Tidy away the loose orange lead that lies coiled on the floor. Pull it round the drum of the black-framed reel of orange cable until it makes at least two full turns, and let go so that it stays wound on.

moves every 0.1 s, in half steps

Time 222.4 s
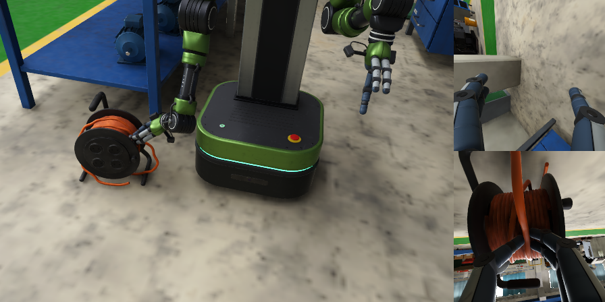C537 R432709534418557505493499400006t500484646i512507647m488508647e487596542 L597609449483564425514577563126t500575645i512426647m488426647e602596557

Rt500512496i500491497m500491497
Rt500511496i500492497m500492497
Rt500510497i500493498
Rt500509497i500494498m500493498
Rm500494498
Rt500508498
Ri500494498
Rm500495498
R500500500i500495498
hold
Rt500507498
hold
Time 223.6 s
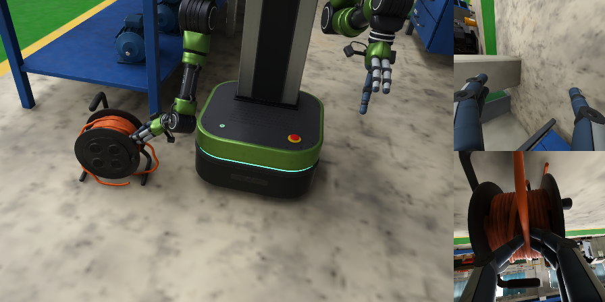C537 R432709534418557505493499400007t500484647i512508648m488508648e487596543 L597609449483564425514577563126t500575645i512426647m488426647e602596557

Ri500494498
Rt500505498i500497499m500497499
Rt500500498i500505499m500505499
Rt500496499i500510499m500511499
Rt500495499i500511499m500512499
hold
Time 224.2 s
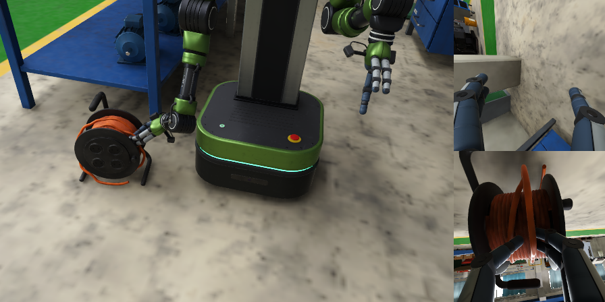C537 R432709534418557505494499400015t500482646i512514647m488514647e487596543 L597609449483564425514577563126t500575645i512426647m488426647e602596557

Rt500498500
Rm500502500
Rt500498500i500503500m500504500
R502494498498500496500t500495500i500505500m500508500
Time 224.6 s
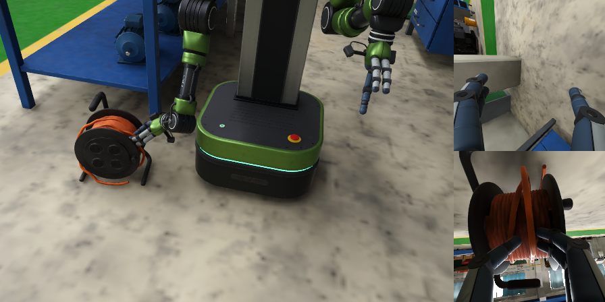C537 R432709534418557505493499400025t500478646i512520646m488519646e487596543 L597609449483564425514577563126t500575645i512426647m488426647e602596557

R504484498497498490500i500506500m500509500
R508474497496498483500t500497500i500507501m500509501
R508464497497498477500m500509501
R506454497495498471500i500503500m500508501
